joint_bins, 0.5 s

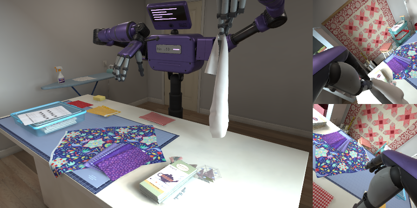R joints 107 12 -84 107 69 -97 92, 661 62 307, 0 0 -100, 100 0 0, 168, tips 26 -18 216, 37 182 218, 7 183 219, -22 184 213, -49 181 180. L joints 5 118 21 88 121 -64 -2, 688 700 597, 17 -4 -98, -97 17 -18, 0, tips 26 -68 218, 30 -91 220, 11 -79 110, -18 -75 98, -39 -73 89. Torso joints 507. Camera 1711 1101 591, -74 -59 -32, -62 79 -2

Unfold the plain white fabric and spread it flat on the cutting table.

128 128 128 128 128 128 128 255 128 128 128 128 128 128 128 128 128 128 128 128 128 128 128 128 128 128 128 128 128 128 0 128 128 128 128 128 128 128 128 128 128 128 128 128 128 128 128
